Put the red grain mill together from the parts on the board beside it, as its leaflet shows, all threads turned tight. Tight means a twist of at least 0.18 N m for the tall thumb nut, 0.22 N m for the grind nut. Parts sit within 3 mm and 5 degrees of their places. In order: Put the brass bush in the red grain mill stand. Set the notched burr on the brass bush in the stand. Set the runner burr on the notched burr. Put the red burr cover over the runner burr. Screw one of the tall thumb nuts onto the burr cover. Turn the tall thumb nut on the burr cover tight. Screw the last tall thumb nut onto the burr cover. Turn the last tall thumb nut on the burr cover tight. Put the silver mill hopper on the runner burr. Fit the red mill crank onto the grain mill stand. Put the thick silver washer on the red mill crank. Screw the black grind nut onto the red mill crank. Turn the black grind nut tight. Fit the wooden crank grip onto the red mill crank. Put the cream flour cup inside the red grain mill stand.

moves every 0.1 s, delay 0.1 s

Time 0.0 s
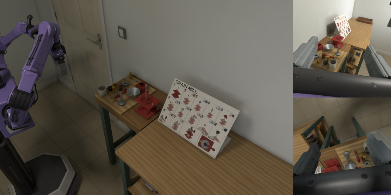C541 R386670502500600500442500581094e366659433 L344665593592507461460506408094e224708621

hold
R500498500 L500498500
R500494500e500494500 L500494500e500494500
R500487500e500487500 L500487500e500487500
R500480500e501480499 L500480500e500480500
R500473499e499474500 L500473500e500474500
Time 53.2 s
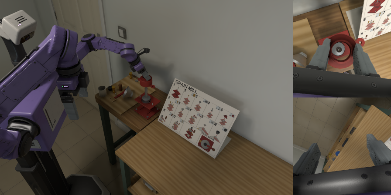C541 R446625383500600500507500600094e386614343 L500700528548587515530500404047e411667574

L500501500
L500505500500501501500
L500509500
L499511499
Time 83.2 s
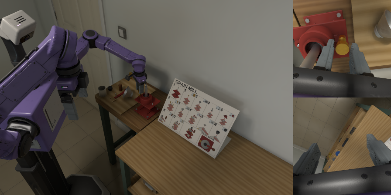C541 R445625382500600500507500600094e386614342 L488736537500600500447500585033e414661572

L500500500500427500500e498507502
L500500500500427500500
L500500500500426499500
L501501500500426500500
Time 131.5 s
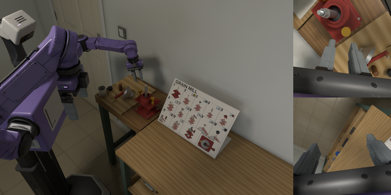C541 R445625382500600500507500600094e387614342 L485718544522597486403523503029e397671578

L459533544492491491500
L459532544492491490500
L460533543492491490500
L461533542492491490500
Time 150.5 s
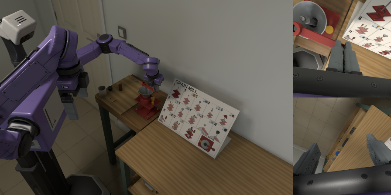C541 R446625382500600500507500600094e387614342 L513708507516595528587500450007e441656548

hold
L505501507501499501500
L509502513
L511507515501498501500
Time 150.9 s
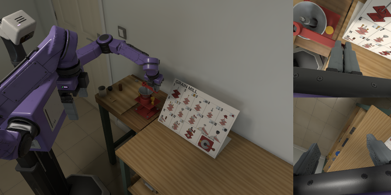C541 R445625382500600500507500600094e387614342 L513708508516595528587500451007e441656548

L509511513501499501500
L505513508
L502513504
L501511501
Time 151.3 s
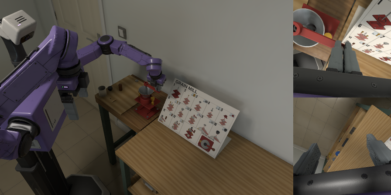C541 R446625383500600500507500600094e387614342 L516711512514595529588501452007e442658547

L500509500
hold
hold
L500501500
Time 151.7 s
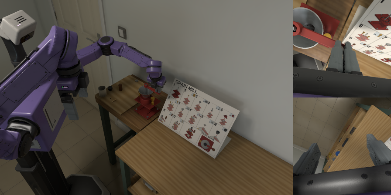C541 R445625382500600500507500600094e387614342 L516714512514595529588501452007e442659547

hold
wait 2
L500502500
L499506500
L499508500
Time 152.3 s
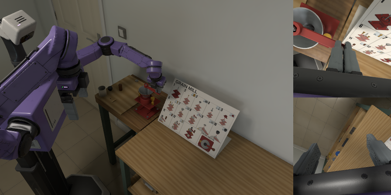C541 R445625382500600500507500600094e387614342 L516715512514595529588501452007e442659547

L500509500
L500506500
hold
hold
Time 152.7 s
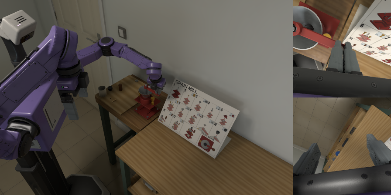C541 R445625382500600500507500600094e387614342 L516717512514595529588501452007e442661548

hold
L500500500500500500510
hold
hold
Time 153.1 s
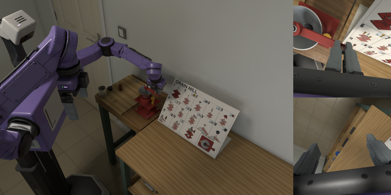C541 R445625382500600500507500600094e387614342 L516718512515595529588501452017e442661548

hold
L500498500
L499486500
L499474502500500500503
L494468514501501499500
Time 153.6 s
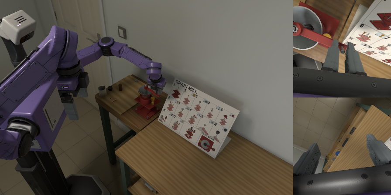C541 R446625382500600500507500600094e387614342 L516716512514595529588501452018e442660548

L488472528501503499500
L481490543502505499500
L477509552502506499505
L475524558502506499500
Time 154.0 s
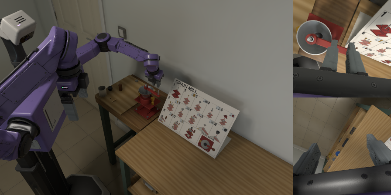C541 R445625382500600500507500600094e387614342 L513708520517594530586501449025e437657553

L475530559502506498503
L475532559502506498500
L474533558502506498500
L474532558502506498500
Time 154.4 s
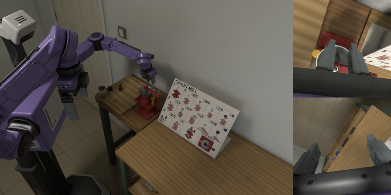C541 R446625382500600500507500600094e387614342 L504719542521593530582500443028e421663569

L474533558502507499505
L474532558502507499500
L474533558502507499503
L474532558502506498500
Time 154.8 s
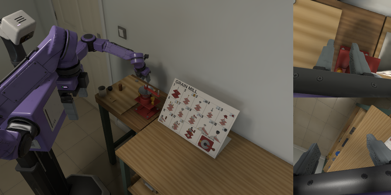C541 R445625382500600500507500600094e387614342 L497728558525592530578500437036e409668575

L474532559503506498503
L474532559503506498500
L474532558502506498503
L474533558502506498500
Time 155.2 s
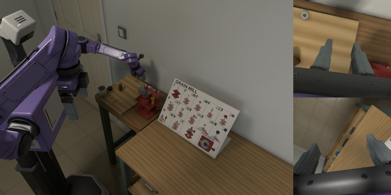C541 R445625382500600500507500600094e387614342 L489738577529591531573500432042e395674579

L474533558502506498500
L475532558502507498500e470507500
Re497498502 L476530556502506498504e476504499
L479525548502505498500
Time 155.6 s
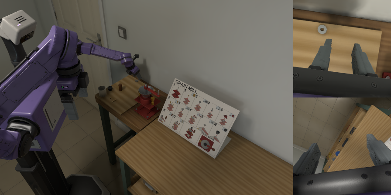C541 R445625382500600500507500600094e387614342 L481749595533590530568500427046e383677580

L483520538502504498500
L489512524
hold
L498502504
